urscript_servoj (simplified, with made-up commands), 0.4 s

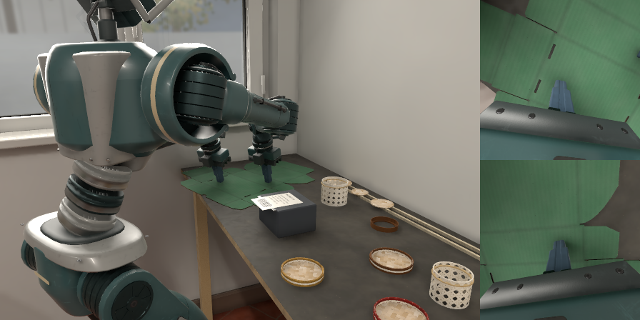R joints 74 0 -94 48 70 -69 55, 596 3 17, 22 0 -98, -3 -100 -1, 0. L joints 37 26 -49 99 30 -93 48, 498 144 18, 31 2 -95, 2 -100 -2, 0. Torso joints 342. Base. Camera -416 -701 454, 74 61 -29, 63 -78 -2
right: servoj([1.2970, -0.0050, -1.6448, 0.8381, 1.2291, -1.1979, 0.9591])
right: rq_move(255)
left: servoj([0.6420, 0.4592, -0.8509, 1.7265, 0.5323, -1.6161, 0.8377])
left: rq_move(255)
set_torso([0.342])
set_base([0.000, 0.000, 0.0000])

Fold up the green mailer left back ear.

right: servoj([1.2949, -0.0040, -1.6451, 0.8316, 1.2291, -1.1957, 0.9536])
right: rq_move(254)
left: servoj([0.6168, 0.4202, -0.8605, 1.7410, 0.4899, -1.6587, 0.9416])
left: rq_move(254)
